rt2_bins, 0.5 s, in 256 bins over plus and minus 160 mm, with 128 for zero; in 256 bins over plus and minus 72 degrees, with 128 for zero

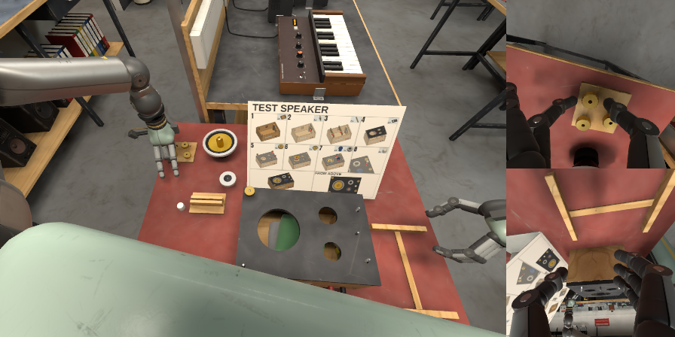R 363 -370 964, -6 57 -82, -99 -11 0, 70, tips 0 -45 145, 23 44 147, 0 43 147, -23 43 147. L 510 405 835, -1 1 -100, 93 37 -1, 39, tips 0 29 145, 23 -102 129, 0 -28 146, -23 -102 129. Base. Camera 121 15 1473, 52 12 -85, 23 -97 0

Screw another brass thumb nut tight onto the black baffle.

0 128 128 128 128 128 128 112 128 128 128 128 128 128 128 128 128 128 128 128 128 128 124 128 128 128 185 128 126 128 128 128 128 128 130 128 128 128 128 128 128 128
